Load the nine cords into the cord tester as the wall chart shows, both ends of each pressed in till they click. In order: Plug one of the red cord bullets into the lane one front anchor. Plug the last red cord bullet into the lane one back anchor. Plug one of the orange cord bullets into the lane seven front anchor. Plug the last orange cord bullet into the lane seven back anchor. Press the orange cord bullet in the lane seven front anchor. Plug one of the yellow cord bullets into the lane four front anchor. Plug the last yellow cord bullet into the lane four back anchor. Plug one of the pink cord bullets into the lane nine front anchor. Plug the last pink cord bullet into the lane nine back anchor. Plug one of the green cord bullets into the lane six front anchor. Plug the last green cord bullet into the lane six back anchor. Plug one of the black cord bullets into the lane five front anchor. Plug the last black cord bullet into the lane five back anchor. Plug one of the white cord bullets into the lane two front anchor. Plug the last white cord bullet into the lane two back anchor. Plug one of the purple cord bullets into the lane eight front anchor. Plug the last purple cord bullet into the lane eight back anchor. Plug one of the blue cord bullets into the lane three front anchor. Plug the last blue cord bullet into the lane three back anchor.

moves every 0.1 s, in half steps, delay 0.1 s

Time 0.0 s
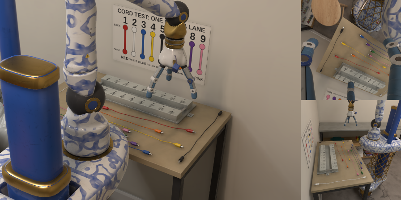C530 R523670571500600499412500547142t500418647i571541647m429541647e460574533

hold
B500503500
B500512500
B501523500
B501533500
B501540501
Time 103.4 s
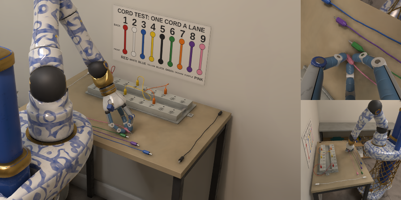C530 R487732605544586475425551542014t500481646i512505645m488505645e419608617

R504504498
R502496498
R502488500
R502476500i497499498m504499498e488486486
R500468500t500501499i496498498e485480481
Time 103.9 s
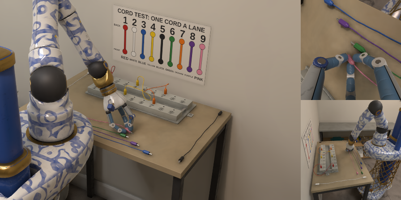C530 R488731605545586474425552542012t500485646i512506645m488506646e418608616

R498462500
R500460500
R500474498i496499498
R500490498
Ri496500498
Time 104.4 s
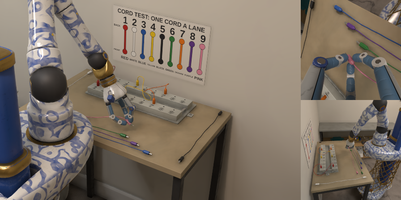C530 R488722604545586474425551542012t500485645i512506645m488506645e415601610

Ri496500499
hold
hold
Rt500500501
R502502502i495500498m504499498
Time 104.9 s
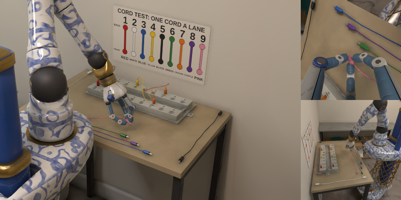C530 R488722604545586474426552542012t500485645i512506645m488506645e415601610

hold
R500500500t500500499
hold
Rm505499498
Rt500502499i498499499m503499499
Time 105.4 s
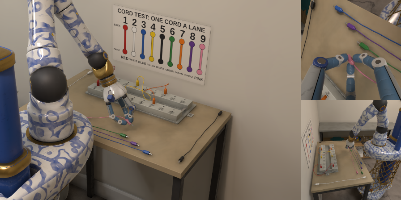C530 R488722605545586474426552542012t500485645i512507645m488506645e415601610

R502494500t500505498i493496496m507497496
R506480504500502502500t500512495i485492491m516492491
R518468511504508508500t500517491i477488484m523488484
R539466523509516516500
R559470534515524523500t500514492
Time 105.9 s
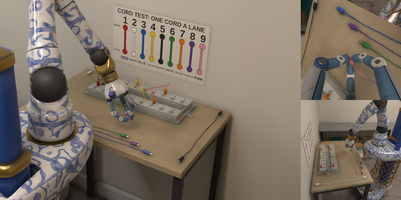C530 R490719606542587474425549545007t500489644i511505644m489505644e418598607

R574474543523534529500i478490485
R580478545529540533500
R578482543533542535500
R575484541539542533500e607512470
R573484541541542529500
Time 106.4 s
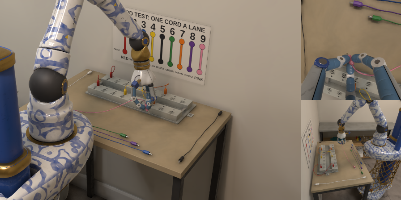C530 R507713617510598485435518574007t500489644i510504644m489505644e449593600

R571486542543542527500
R571488540543540523500i478491485
R567492538541536517500
R561500536536532513500
R551514530530526509500
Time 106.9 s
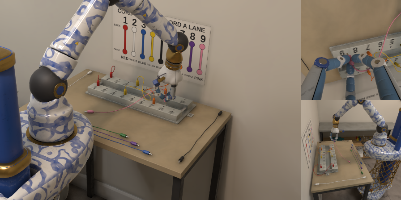C530 R525709629489597522468476591007t500489644i510505644m489505644e471599592

R533532519524520505500
R514540510516514503500i477492485m523490484
R504536504508508502500
R500526502
R498514500
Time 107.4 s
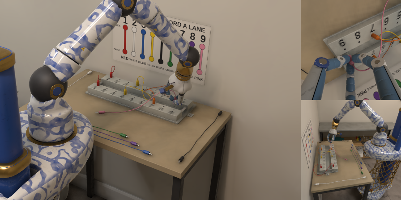C530 R533716634489591541484458589007t500489644i510505644m489505644e482605589

hold
hold
R498506500500500496500
R498510500
R500510500500500496500
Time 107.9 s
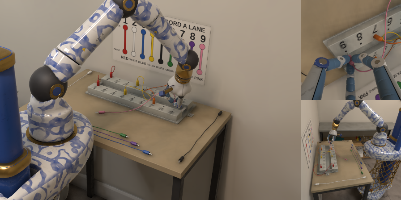C530 R533718634490591541484458589007t500489644i510505644m489505644e483606589

R500508500
R500510500
R500512500
R500508500t500513492i477493485m524491484
hold
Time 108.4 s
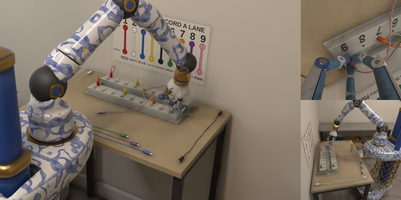C530 R533721634492591541483458589007t500489644i510505644m489505644e483606590

hold
R500510500
R500518500e502512512
R500522500e504514512
R500522500t500511494e508512506
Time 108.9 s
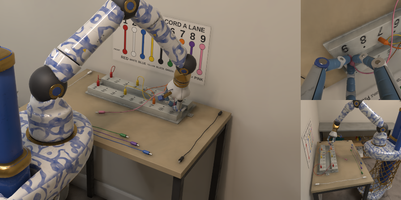C530 R533722634492591541483458589006t500490643i510507644m489507644e484607590

R500522500e508512504
Rt500511494i480486486m521486485e506510504
hold
hold
R500506500t500509495i484491490m516490490
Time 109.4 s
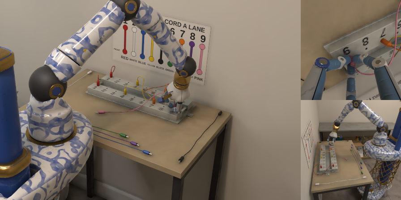C530 R533724634492591541483458589006t500491643i510506644m489507644e484608591

R500500500500500500500t500503498i494497497m506497497
R500500500t500500499i500501500m500501500
Rt500499500i501501500m499501500
Rt500499500i501501500m499501500
Rt500498500i501501500m499501500
Rt500494501i504503500m496502500
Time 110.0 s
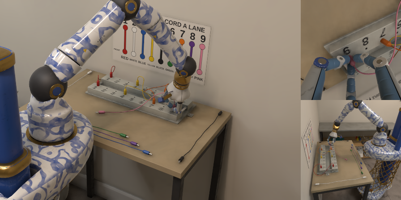C530 R533724634492591541483458589011t500489643i513508644m487508645e484608590

Rt500490502i507504501m494503501
Rt500491503i506503502
Rt500491503m496502502
Rt500491503i502501501m497501501
R500498500t500490504m498501501
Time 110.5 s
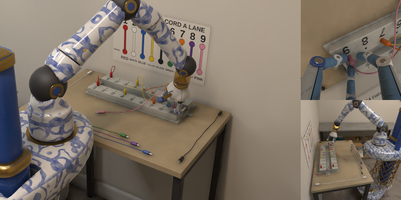C530 R533724634492591541483458589025t500483644i519511646m481511646e484608591

R500486498t500489504
R498468498t500495503i499499500m502499500
R490446500498508500500t500504500i497498500m504498500
R476434501492518498500
R446444504486530498500t500503499i499499500m501499500
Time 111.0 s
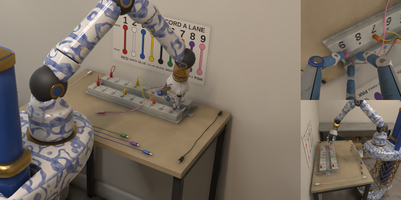C530 R532715634494591541487459590027t500478647i518511646m482510647e480603589

R416462507480544501500t500501500i499499500m501499500
R402482507474554503500t500501500
R400498507472560505500m501499500
R404504509472564509500e396496552
R408504507472564513500t500501500i499500500m501499500e402510553
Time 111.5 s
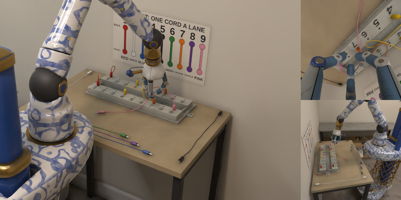C530 R509708635507598521530478593022t500480646i517509646m484509647e455591594

R410504507475564515500e414518549
R412506507477564517500t500501500m500501500
R412506507479564519500m500501500
R412506507481562523500
R410506505483558523500
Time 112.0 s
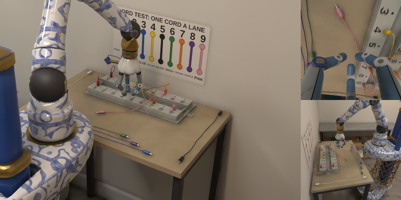C530 R485709636497600498579503561021t500482646i516510646m484509647e434594605

R414508503487554522500
R424522503493546520500e482514515
R438538504495538518500
R462548501496528514500
R484550501498520510500
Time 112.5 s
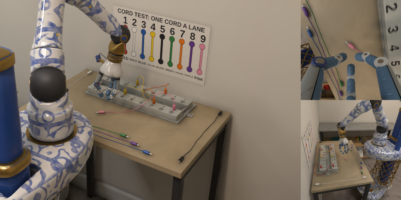C530 R465715637478597494595522521021t500482646i516510646m484509647e427598609

R496542500500510506500
R498530500
R500516498
hold
hold
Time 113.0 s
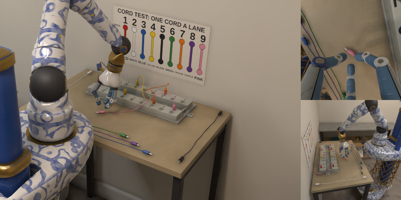C530 R464724637475597495595526515021t500482646i516510646m484509647e430604614

hold
R500514502
R500530502500502500500
R500532500
R500524500
R500516500
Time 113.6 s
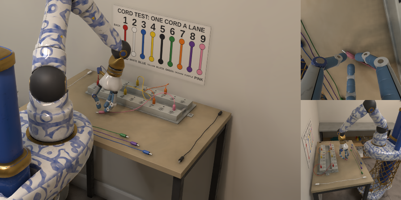C530 R464729637474597495596526514021t500482646i516510646m484509647e431607617

R500512500
R496508498
R494502498500500502500
R494504500499500516500
R496508500497500528500t500501501i499499501m502498500
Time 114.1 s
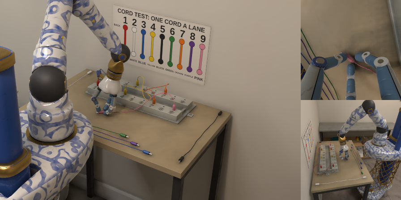C530 R463731637474596495595526514020t500482646i516510646m484509647e432608618

R498508500495500536500t500499500i497498500m504497500e553538520
R494508498495500536500t500499500
R492506498497500522500i497499501m503499501
Rt500503499i499500499m501500499
Rt500506498i496500498m503500498
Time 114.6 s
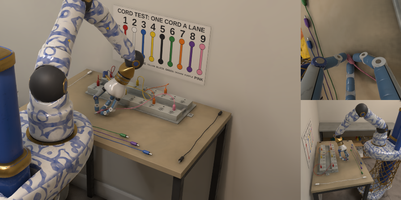C530 R461732637450586492585550512014t500481646i513506646m489505646e444616622

R496502500500500502500
R498494500t500503499
R498484500i497499499
R498474500m504498499
R500468500
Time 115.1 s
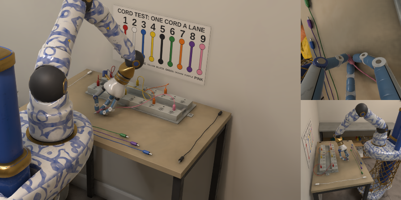C530 R460731637449586492585551512012t500485645i512506645m489506645e444615621

R500462498
R500460498i496499499m504499498
R500472500
Ri496499498
hold
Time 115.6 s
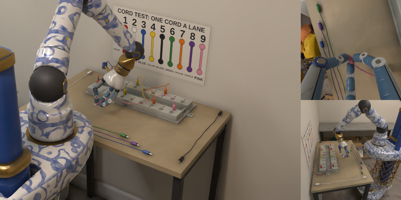C530 R460722636449586492585551512011t500485645i513506646m489506645e442609617

hold
R500482498500498500500t500503499i493498497m506498497
R506464498502494498500t500509496i485494492m514493492
R524452491504486492500t500515492i478490486m521489485
R547450484506476486500t500515492i478490485m522489485e489474478
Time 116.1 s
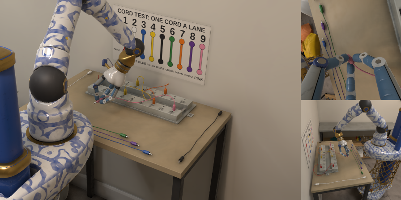C530 R461718636450586492585551514009t500487645i512506645m490505645e441606616

R571462478507466482500i478489484m522489484
R589478471511458478500t500514492i477489484m523489484
R597486467515452475500
R595492467519448473500
R593494467523446475500m523490484
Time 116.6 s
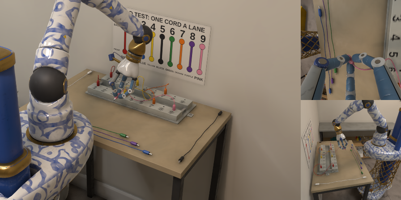C530 R481710630469594488582533546007t500488644i511505644m490505644e442600610

R591494469525446477500
R591494473527446479500e535478465
R591494481529444481500i476490484e545484464
R592496495531444485500
R592496511532446489500
